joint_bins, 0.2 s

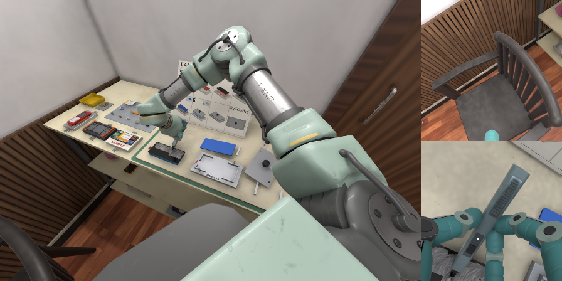R joints 106 18 -131 95 -132 88 21, 593 -211 93, 36 -43 -83, -82 -57 -5, 9, tips 0 -19 146, 6 7 143, -6 7 143. L joints 119 2 81 142 56 138 101, 353 489 335, 79 20 -58, 35 -92 16, 142, tips 0 82 147, 71 -41 147, -71 -41 147. Torso joints 382. Base. Head -33 47. Camera 93 -43 577, 57 -38 -73, -55 -83 0

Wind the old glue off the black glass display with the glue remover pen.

129 130 127 132 127 128 130 0 128 128 128 128 128 128 128 128 128 128 128 128 128 128 128 128 255 128 128 128 128 128 128 128 128 128 128 128 128 128 128 128
